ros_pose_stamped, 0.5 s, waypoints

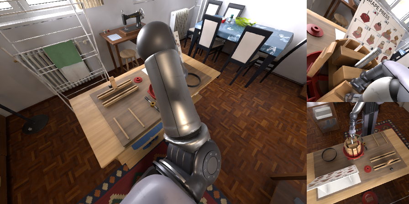R 401 -499 184, 13 4 -99, 70 -71 6, 5, tips 12 29 105, 21 45 107, 5 47 105, -8 30 53. Base. Head -46 53. Camera 102 -55 684, 42 -43 -80, -72 -70 0
pose: {position: {x: 0.4012, y: -0.4992, z: 0.1838}, orientation: {x: 0.923, y: 0.378, z: 0.067, w: 0.005}}
gripper: {position: 0.0045}
thumb: {thumb_x: 0.0121, thumb_y: 0.0291, thumb_z: 0.1048}
index: {index_x: 0.0205, index_y: 0.0455, index_z: 0.1065}
middle: {middle_x: 0.0054, middle_y: 0.0469, middle_z: 0.1051}
ring: {ring_x: -0.0080, ring_y: 0.0301, ring_z: 0.0529}
base: {forward: 0.0000, left: 0.0000, turn_left: 0.000}
head: {pan: -0.798, tilt: 0.925}

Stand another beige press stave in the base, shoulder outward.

pose: {position: {x: 0.4010, y: -0.4998, z: 0.1901}, orientation: {x: 0.923, y: 0.378, z: 0.067, w: 0.005}}
gripper: {position: 0.0098}
thumb: {thumb_x: 0.0119, thumb_y: 0.0253, thumb_z: 0.1048}
index: {index_x: 0.0204, index_y: 0.0489, index_z: 0.1070}
middle: {middle_x: 0.0056, middle_y: 0.0503, middle_z: 0.1049}
ring: {ring_x: -0.0080, ring_y: 0.0306, ring_z: 0.0528}
base: {forward: 0.0000, left: 0.0001, turn_left: 0.000}
